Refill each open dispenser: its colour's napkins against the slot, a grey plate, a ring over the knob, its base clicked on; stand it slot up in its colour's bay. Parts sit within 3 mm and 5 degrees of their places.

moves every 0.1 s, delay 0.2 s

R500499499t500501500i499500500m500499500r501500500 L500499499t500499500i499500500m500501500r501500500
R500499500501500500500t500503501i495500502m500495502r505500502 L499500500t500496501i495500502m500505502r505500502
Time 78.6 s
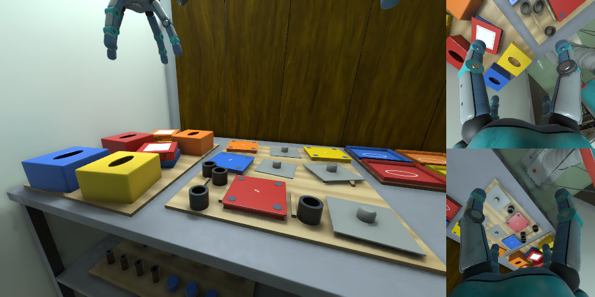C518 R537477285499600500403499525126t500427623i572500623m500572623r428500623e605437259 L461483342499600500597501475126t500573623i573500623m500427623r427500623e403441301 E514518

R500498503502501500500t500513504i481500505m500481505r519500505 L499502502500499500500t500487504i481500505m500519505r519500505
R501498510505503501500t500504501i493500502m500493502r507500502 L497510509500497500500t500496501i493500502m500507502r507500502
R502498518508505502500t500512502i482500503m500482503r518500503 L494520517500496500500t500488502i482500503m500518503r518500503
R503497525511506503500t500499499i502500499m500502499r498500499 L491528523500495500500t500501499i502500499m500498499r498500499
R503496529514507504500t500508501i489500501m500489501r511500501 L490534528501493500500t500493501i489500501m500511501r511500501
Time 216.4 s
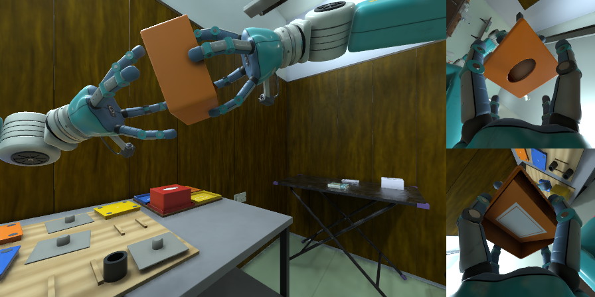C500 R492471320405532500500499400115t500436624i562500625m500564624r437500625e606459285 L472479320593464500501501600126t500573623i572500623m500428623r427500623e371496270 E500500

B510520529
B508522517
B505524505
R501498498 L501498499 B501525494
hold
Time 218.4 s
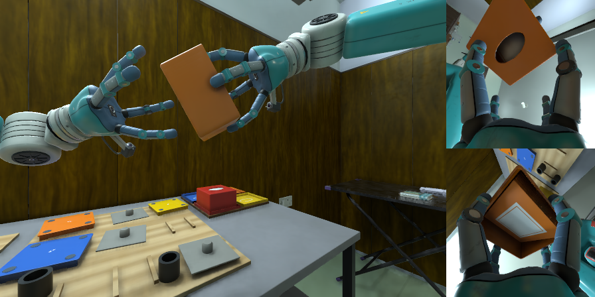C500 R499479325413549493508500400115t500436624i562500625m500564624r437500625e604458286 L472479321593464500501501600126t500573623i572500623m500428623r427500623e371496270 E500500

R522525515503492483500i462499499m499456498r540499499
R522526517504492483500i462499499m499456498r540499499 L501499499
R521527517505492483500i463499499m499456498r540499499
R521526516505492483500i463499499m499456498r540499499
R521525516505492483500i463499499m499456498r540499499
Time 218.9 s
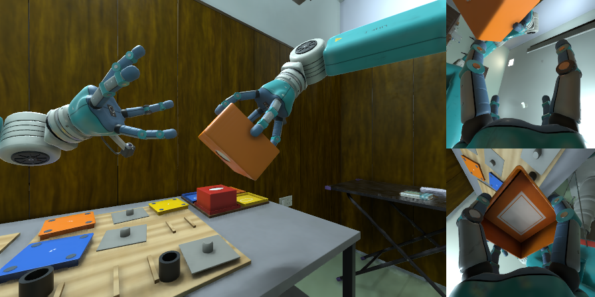C500 R511495335435574484523500403115t500436624i562500625m500564624r437500625e596458290 L472479321593464500501501600126t500573623i572500623m500428623r427500623e371496270 E500500

R521526516506492483500i463499499m499456498r540499499
R521527516507492484500i463499499m499456498r540499499
R522526516507492484500i463499499m499456498r540499499
R522526516508492484500i463499499m499456498r540499499
R521527516508491485500i463499499m498456498r540499499
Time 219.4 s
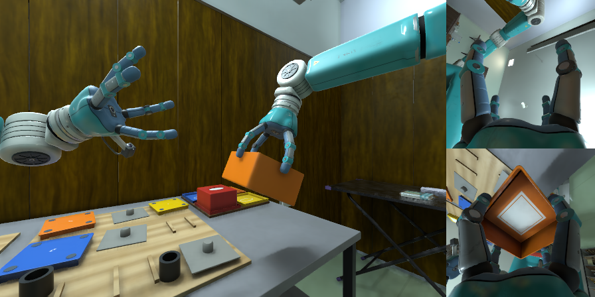C500 R524511344464592485538500408115t500436624i562500625m500564624r437500625e586460293 L472479321593464500501501600126t500573623i572500623m500428623r427500623e371496270 E500500

R520531515508492485500i463499499m498456498r540499499
R519534513508493486500i463499499m498456498r540499499
R513536509506495490500i463499499m498456498r540499499
R508537506504497494500i463499499m498456498r540499499e495515503
R503535502i463499499m498456498r540499499e496514502
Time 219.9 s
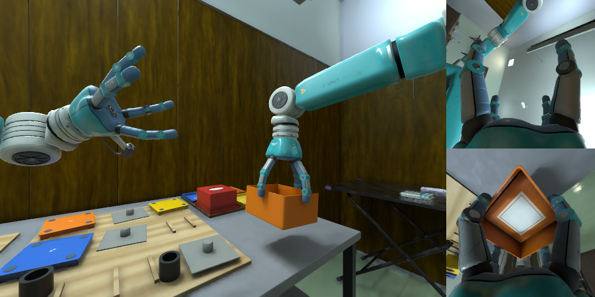C500 R536529353493600496552500415115t500436624i562500625m500564624r437500625e580465296 L472479321593464500501501600126t500573623i572500623m500428623r427500623e371496270 E500500

R501528500501499499500i463499499m498456498r540499499
R500518499i463499499m498456498r540499499
R500508499i463499499m498456498r540499499
Ri463499499m498456498r540499499
Rt500528502i463499499m498456498r540499499
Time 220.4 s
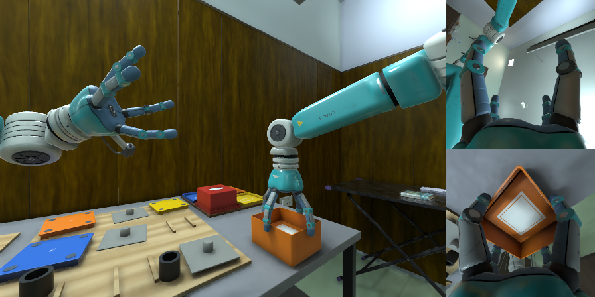C500 R538546355499600500555500417115t500436624i562500625m500564624r437500624e578472297 L472479321593464500501501600126t500573623i572500623m500428623r427500623e371496270 E500500

Ri463499499m498456498r540499499
Ri463499499m498456498r540499499
Rt500521502i472499501m499466501r530499501 L500498499
R500500499500500500500t500507502i491500502m500489502r510500502
R500499499t500499500i501500500m500501500r499500500
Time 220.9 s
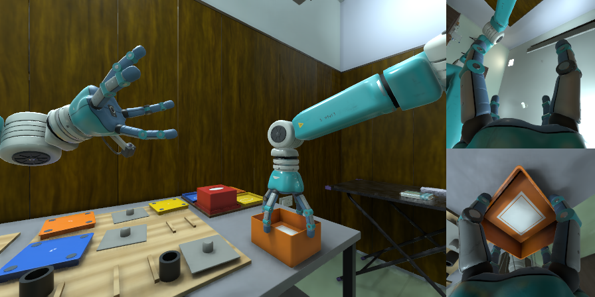C500 R538546355498600500555501417115t500436624i562500625m500564624r437500624e578473297 L472479321593464500501501600126t500573623i572500623m500428623r427500623e371496270 E500500

Rt500498500i502500500m500502500r498500500
Rt500497500i503500500m500503500r497500500
Rt500496500i503500501m500503501r497500501
R500498499t500495499i505500499m500504500r495500500
R500495499i505500499m500503500r495500500
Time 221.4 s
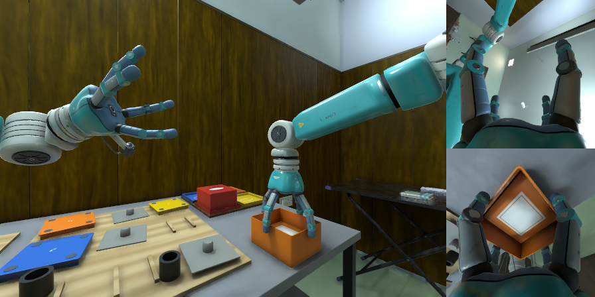C500 R538546355498600500555501417121t500433624i565500625m500567624r434500624e578473297 L472479321593464500501501600126t500573623i572500623m500428623r427500623e371496270 E500500

R500491499i505500498m500502499r497500499
R500482499r498500499
R500473499
R500469499m500501500
R501471499
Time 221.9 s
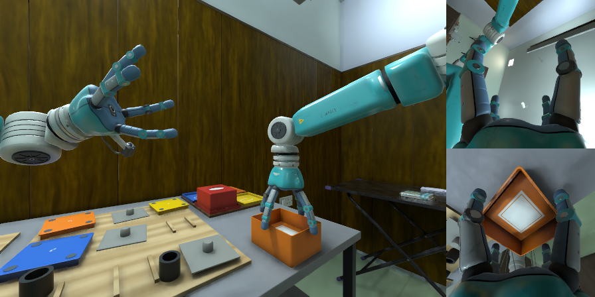C500 R538543355498600500555501417126t500428623i571500624m500572623r429500624e579471297 L472479321593464500501501600126t500573623i572500623m500428623r427500623e371496270 E500500

R501479499
R500488499
hold
hold
hold
